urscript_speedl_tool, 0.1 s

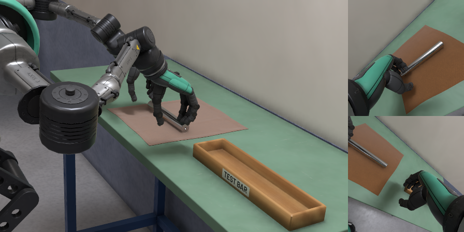R 17 475 1213, -1 100 0, 88 1 47, 40, tips 15 19 124, 21 74 126, 4 74 125, -12 75 122, -28 77 109. L -61 509 1464, 2 100 0, -91 1 -41, 40, tips 15 -20 125, 21 -75 126, 4 -74 125, -13 -75 122, -27 -77 109. Base. Camera 1427, 2 36 93, 100 -5 0

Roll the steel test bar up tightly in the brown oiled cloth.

speedl(in_tool([0.163, 0.022, 0.096, 0.02, 0.03, -0.09]), a=5) # right
rq_move(149) # right
set_thumb([0.000, 0.000, 0.000]) # right
set_index([0.000, 0.000, 0.000]) # right
set_middle([0.000, 0.000, 0.000]) # right
set_ring([0.000, 0.000, 0.000]) # right
set_little([0.000, 0.000, 0.000]) # right
speedl(in_tool([-0.128, 0.107, 0.019, 0.04, 0.01, -0.20]), a=5) # left
rq_move(149) # left
set_thumb([0.000, 0.000, 0.000]) # left
set_index([0.000, 0.000, 0.000]) # left
set_middle([0.000, 0.000, 0.000]) # left
set_ring([0.000, 0.000, 0.000]) # left
set_little([0.000, 0.000, 0.000]) # left
set_base([0.000, 0.000, 0.00])
